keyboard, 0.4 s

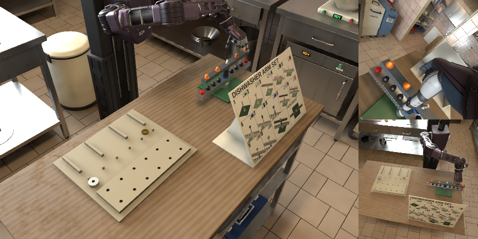R 274 734 1268, 4 100 -5, 88 -6 -48, 60, tips 13 -10 103, 13 89 104, 5 36 63, -9 34 55, -18 32 50. Base. Camera 913, 1 68 73, 100 -1 0

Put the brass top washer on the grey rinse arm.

> a34 r10 s20 i1 q2 x25 thumb 0 18 -10 index 0 -17 -9
